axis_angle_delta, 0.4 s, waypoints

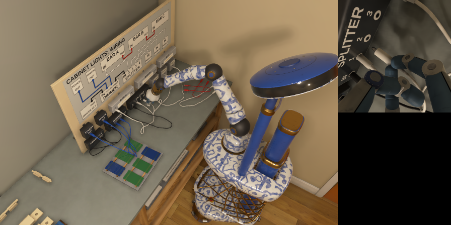R 679 54 51, 46 1 -89, -89 -2 -46, 12, tips 0 28 103, 7 -1 142, -7 -1 142. Base. Camera -148 976 1360, 38 -53 -76, -82 -57 0

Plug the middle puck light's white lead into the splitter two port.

position: 0.3 0.0 -0.2; rotation: 0.72 -0.63 -0.29 0.4; gripper: 1.5; thumb: 0.0 0.0 -0.1; index: -1.6 -0.2 -1.0; middle: 1.5 -0.1 -0.9
base: 0.0 -0.1 0.0
